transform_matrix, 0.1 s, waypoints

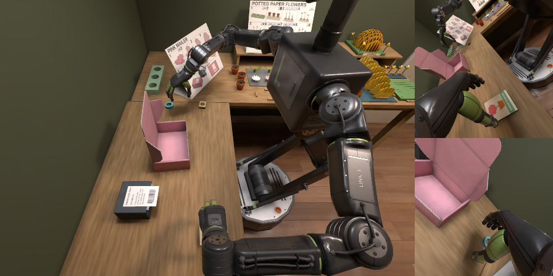R 488 -224 914, 2 0 -100, 98 18 2, 70, tips 15 4 125, 21 89 126, 4 90 125, -12 89 122, -28 91 109. L 407 389 882, -1 -3 -100, 11 99 -4, 90, tips 15 6 125, 21 -99 126, 4 -99 126, -13 -100 121, -27 -96 106. Base. Camera 476 556 1533, -11 -63 -77, -99 14 2
right matrix: -0.183 0.983 0.016 0.488 0.983 0.183 -0.001 -0.224 -0.004 0.016 -1.000 0.914; gripper: 0.070; thumb: 0.015 0.004 0.125; index: 0.021 0.089 0.126; middle: 0.004 0.090 0.125; ring: -0.012 0.089 0.122; little: -0.028 0.091 0.109
left matrix: -0.994 0.107 -0.009 0.407 0.107 0.994 -0.035 0.389 0.006 -0.035 -0.999 0.882; gripper: 0.090; thumb: 0.015 0.006 0.125; index: 0.021 -0.099 0.126; middle: 0.004 -0.099 0.126; ring: -0.013 -0.100 0.121; little: -0.027 -0.096 0.106
base: 0.000 0.000 0.000

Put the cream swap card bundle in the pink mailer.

right matrix: -0.171 0.985 -0.007 0.533 0.985 0.171 -0.017 -0.295 -0.016 -0.010 -1.000 0.901; index: 0.021 0.089 0.125; ring: -0.012 0.090 0.122; little: -0.028 0.092 0.108
left matrix: -0.996 0.092 -0.008 0.408 0.092 0.995 -0.038 0.388 0.005 -0.038 -0.999 0.882; thumb: 0.015 0.005 0.125; middle: 0.004 -0.100 0.126; little: -0.028 -0.099 0.105
